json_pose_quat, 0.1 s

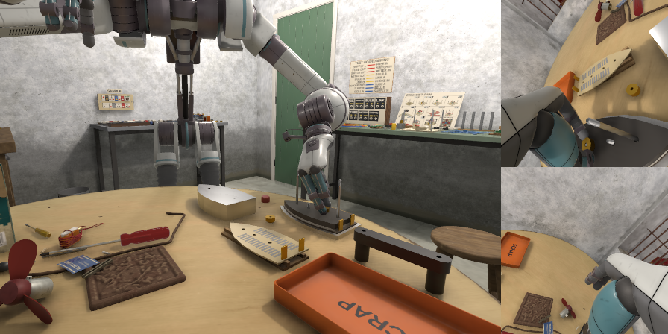R 613 -211 422, 0 0 -100, 100 0 0, 119, tips 21 -14 152, 30 130 154, 6 130 155. L 622 292 53, 20 27 -94, -78 62 1, 8, tips 21 -38 153, 24 -77 155, 9 -56 78. Base. Camera 1236 -54 291, -95 25 -21, 25 97 0
{"right": {"position": [0.613, -0.211, 0.422], "rotation": [0.001, 0.707, 0.707, -0.001], "gripper": 0.119, "thumb": [0.021, -0.014, 0.152], "index": [0.030, 0.130, 0.154], "middle": [0.006, 0.130, 0.155]}, "left": {"position": [0.622, 0.292, 0.053], "rotation": [0.150, -0.428, 0.888, 0.077], "gripper": 0.008, "thumb": [0.021, -0.038, 0.153], "index": [0.024, -0.077, 0.155], "middle": [0.009, -0.056, 0.078]}, "base": [0.000, 0.000, 0.000]}

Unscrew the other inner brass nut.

{"right": {"position": [0.613, -0.212, 0.423]}, "left": {"position": [0.622, 0.292, 0.054], "rotation": [0.138, -0.600, 0.780, 0.108], "gripper": 0.000, "thumb": [0.022, -0.047, 0.150], "index": [0.025, -0.069, 0.152]}}
